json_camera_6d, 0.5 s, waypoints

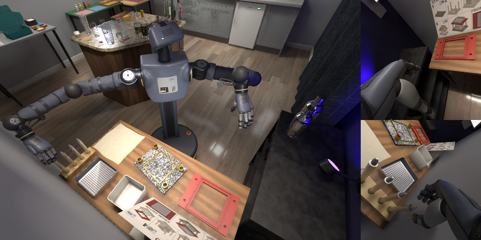R -670 192 844, -7 82 57, 93 26 -26, 36, tips 15 21 125, 21 72 125, 4 73 125, -12 73 122, -28 75 110. L 289 -8 839, 2 66 75, -19 -74 65, 96, tips 15 12 123, 21 -106 124, 4 -106 125, -12 -107 122, -28 -104 102. Base. Camera 950, -2 -66 -75
{"right": {"position": [-0.670, 0.192, 0.844], "rotation": [0.361, -0.515, 0.778, 0.930, 0.261, -0.259], "gripper": 0.036, "thumb": [0.015, 0.021, 0.125], "index": [0.021, 0.072, 0.125], "middle": [0.004, 0.073, 0.125], "ring": [-0.012, 0.073, 0.122], "little": [-0.028, 0.075, 0.110]}, "left": {"position": [0.289, -0.008, 0.839], "rotation": [-0.981, 0.160, -0.108, -0.192, -0.737, 0.648], "gripper": 0.096, "thumb": [0.015, 0.012, 0.123], "index": [0.021, -0.106, 0.124], "middle": [0.004, -0.106, 0.125], "ring": [-0.012, -0.107, 0.122], "little": [-0.028, -0.104, 0.102]}, "base": [0.000, 0.000, 0.000]}

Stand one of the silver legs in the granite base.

{"right": {"position": [-0.669, 0.222, 0.878], "rotation": [0.363, -0.516, 0.776, 0.929, 0.262, -0.261], "gripper": 0.036, "thumb": [0.015, 0.021, 0.124], "index": [0.021, 0.072, 0.125], "middle": [0.004, 0.072, 0.125], "ring": [-0.012, 0.073, 0.122], "little": [-0.028, 0.075, 0.110]}, "left": {"position": [0.289, -0.008, 0.839], "rotation": [-0.981, 0.160, -0.108, -0.192, -0.737, 0.648], "gripper": 0.096, "thumb": [0.015, 0.012, 0.123], "index": [0.021, -0.106, 0.124], "middle": [0.004, -0.106, 0.125], "ring": [-0.012, -0.107, 0.122], "little": [-0.028, -0.104, 0.102]}, "base": [0.000, 0.000, 0.000]}
